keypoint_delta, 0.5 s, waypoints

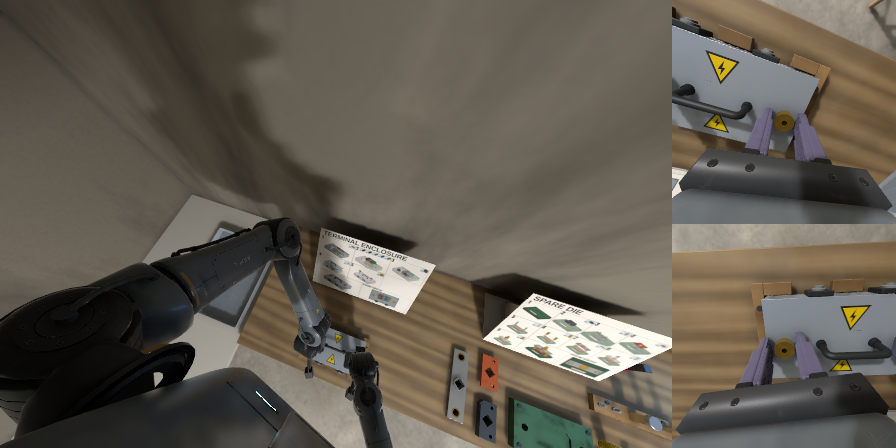R 75 968 -97, 0 100 0, -98 0 19, 33. L -84 966 -36, 0 100 0, -98 0 19, 32. Base. Camera 1017, 0 90 43, 100 0 0

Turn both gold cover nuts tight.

R500499501495501520503501485 L501500499495499481504499518 B500500500
